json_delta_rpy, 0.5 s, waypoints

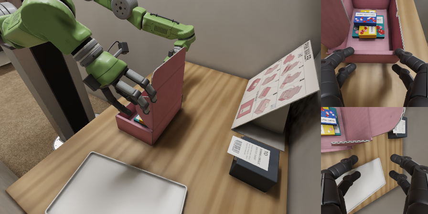R 652 -165 1032, 57 23 -79, 82 -8 56, 61, tips 18 -38 147, 18 38 146, -18 38 146, -18 -38 147. L 563 139 876, 1 -73 -68, -100 0 -1, 76, tips 18 46 146, 18 -46 146, -18 -46 147, -18 46 147. Base. Camera 854 -410 1318, -36 64 -68, 86 51 3

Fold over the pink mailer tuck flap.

{"right": {"position": {"x": 3.7, "y": -2.4, "z": 27.8}, "rotation": {"roll": -12.5, "pitch": -6.9, "yaw": -3.9}, "thumb": {"thumb_x": 0.0, "thumb_y": -0.2, "thumb_z": 0.0}, "index": {"index_x": 0.0, "index_y": 0.7, "index_z": -0.6}, "middle": {"middle_x": 0.0, "middle_y": -0.5, "middle_z": 0.0}, "ring": {"ring_x": 0.0, "ring_y": -0.4, "ring_z": 0.0}}, "left": {"position": {"x": -2.0, "y": -1.4, "z": -9.7}, "rotation": {"roll": 0.9, "pitch": 0.7, "yaw": -0.2}, "grip": 0.64, "thumb": {"thumb_x": -2.0, "thumb_y": -0.9, "thumb_z": 0.4}, "index": {"index_x": 0.0, "index_y": -5.4, "index_z": 1.4}, "middle": {"middle_x": 0.0, "middle_y": -0.1, "middle_z": -0.2}, "ring": {"ring_x": 0.0, "ring_y": -0.3, "ring_z": 0.1}}}
